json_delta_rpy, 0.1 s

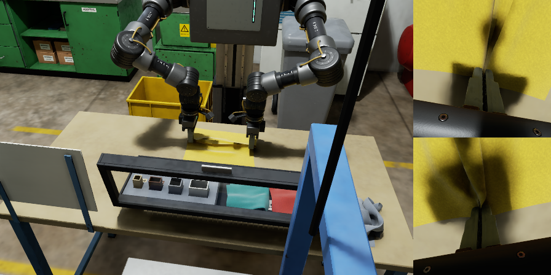R 380 -139 22, 2 0 -100, 100 -2 2, 2. L 388 109 22, 2 0 -100, -100 2 -2, 2. Base. Camera 1513 84 884, -80 -11 -60, -14 99 0

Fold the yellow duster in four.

{"right": {"position": {"x": 1.5, "y": 0.3, "z": 6.1}, "rotation": {"roll": 0.0, "pitch": -0.8, "yaw": 0.0}, "grip": 0.00}, "left": {"position": {"x": 1.6, "y": -0.2, "z": 6.1}, "rotation": {"roll": 0.1, "pitch": -0.8, "yaw": 0.0}, "grip": 0.01}}
